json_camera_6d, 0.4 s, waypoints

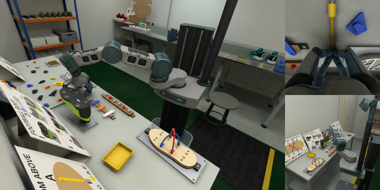R -378 -23 1022, 13 65 74, -7 -74 67, 8, tips 0 -13 158, 13 0 158, 0 14 158, -13 0 158. Base. Camera 609, 7 -82 -57
{"arm": {"position": [-0.378, -0.023, 1.022], "rotation": [-0.989, 0.138, 0.057, -0.065, -0.743, 0.666], "gripper": 0.008, "thumb": [0.000, -0.013, 0.158], "index": [0.013, 0.000, 0.158], "middle": [0.000, 0.014, 0.158], "ring": [-0.013, 0.000, 0.158]}, "base": [0.000, 0.000, 0.000]}

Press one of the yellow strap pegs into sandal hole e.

{"arm": {"position": [-0.357, -0.049, 1.018], "rotation": [-0.988, 0.141, 0.059, -0.066, -0.740, 0.670], "gripper": 0.000, "thumb": [0.000, -0.007, 0.155], "index": [0.004, 0.000, 0.154], "middle": [0.000, 0.004, 0.154], "ring": [-0.002, 0.000, 0.154]}, "base": [0.000, 0.000, 0.000]}
